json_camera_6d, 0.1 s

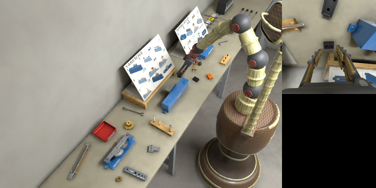R 320 -185 2023, -31 50 81, -39 71 -58, 55. Base. Camera 1472, -7 -66 -75
{"arm": {"position": [0.320, -0.185, 2.023], "rotation": [0.869, 0.495, 0.028, -0.387, 0.713, -0.584], "gripper": 0.055}, "base": [0.000, 0.000, 0.000]}

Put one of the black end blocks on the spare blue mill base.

{"arm": {"position": [0.319, -0.169, 2.044], "rotation": [0.863, 0.504, 0.033, -0.395, 0.714, -0.579], "gripper": 0.055}, "base": [0.000, 0.000, 0.000]}
